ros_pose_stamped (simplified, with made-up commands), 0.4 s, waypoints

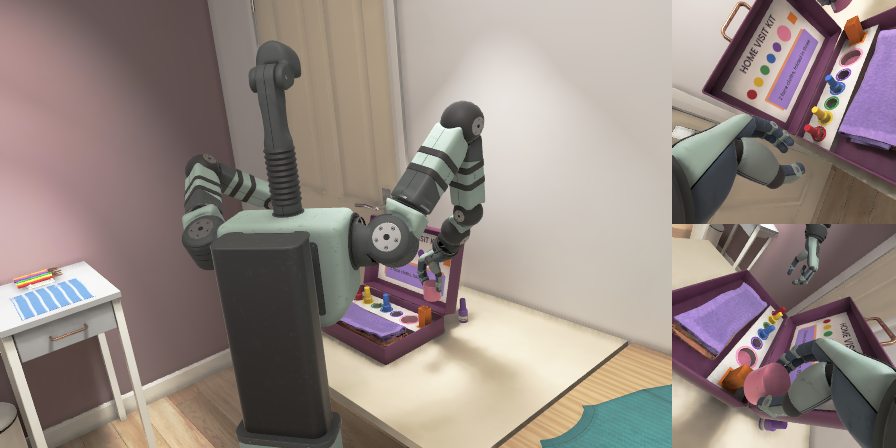R 373 -244 153, 4 1 -100, 71 70 3, 39, tips 13 8 105, 20 60 106, 5 59 106, -8 36 47. L 520 83 153, 1 0 -100, -51 86 -1, 24, tips 13 -21 104, 20 -58 105, 5 -58 105, -9 -34 56. Base. Camera -1027 -455 798, 91 30 -30, 27 -96 -11
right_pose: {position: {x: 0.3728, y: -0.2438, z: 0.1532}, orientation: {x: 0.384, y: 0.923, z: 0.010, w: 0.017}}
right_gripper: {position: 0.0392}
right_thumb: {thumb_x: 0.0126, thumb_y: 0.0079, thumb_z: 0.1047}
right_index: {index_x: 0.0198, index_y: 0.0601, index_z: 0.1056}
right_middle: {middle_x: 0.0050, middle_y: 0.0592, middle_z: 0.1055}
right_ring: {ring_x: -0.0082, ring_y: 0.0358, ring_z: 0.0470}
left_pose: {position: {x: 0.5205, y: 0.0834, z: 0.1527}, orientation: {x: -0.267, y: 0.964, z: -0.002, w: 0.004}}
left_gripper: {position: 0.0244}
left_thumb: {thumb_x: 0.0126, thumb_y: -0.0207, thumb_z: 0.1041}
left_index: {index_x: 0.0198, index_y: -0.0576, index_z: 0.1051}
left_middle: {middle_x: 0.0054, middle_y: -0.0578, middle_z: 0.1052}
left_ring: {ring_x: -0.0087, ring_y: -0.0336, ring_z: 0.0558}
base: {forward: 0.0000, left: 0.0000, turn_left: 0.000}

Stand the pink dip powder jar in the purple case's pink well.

right_pose: {position: {x: 0.3954, y: -0.1944, z: 0.1365}, orientation: {x: 0.450, y: 0.893, z: 0.011, w: 0.019}}
right_gripper: {position: 0.0242}
right_thumb: {thumb_x: 0.0124, thumb_y: 0.0265, thumb_z: 0.1027}
right_index: {index_x: 0.0188, index_y: 0.0509, index_z: 0.1041}
right_middle: {middle_x: 0.0045, middle_y: 0.0500, middle_z: 0.1028}
right_ring: {ring_x: -0.0081, ring_y: 0.0358, ring_z: 0.0469}
left_pose: {position: {x: 0.5205, y: 0.0836, z: 0.1527}, orientation: {x: -0.267, y: 0.964, z: -0.002, w: 0.005}}
left_gripper: {position: 0.0243}
left_thumb: {thumb_x: 0.0128, thumb_y: -0.0203, thumb_z: 0.1042}
left_middle: {middle_x: 0.0054, middle_y: -0.0575, middle_z: 0.1047}
left_ring: {ring_x: -0.0087, ring_y: -0.0336, ring_z: 0.0561}
base: {forward: 0.0000, left: -0.0001, turn_left: 0.000}
